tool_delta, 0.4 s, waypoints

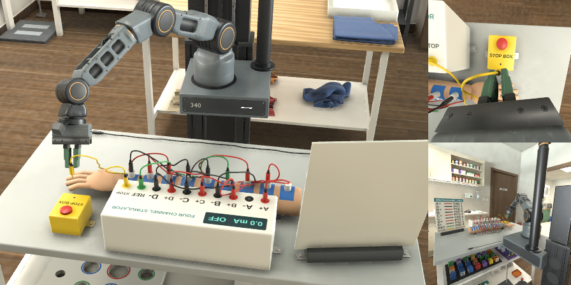R -372 879 1253, -1 87 -49, -100 -5 -6, 10. Base. Camera 1035, 0 54 84, 100 0 0

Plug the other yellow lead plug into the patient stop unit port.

R487500541502506508490 B500500500
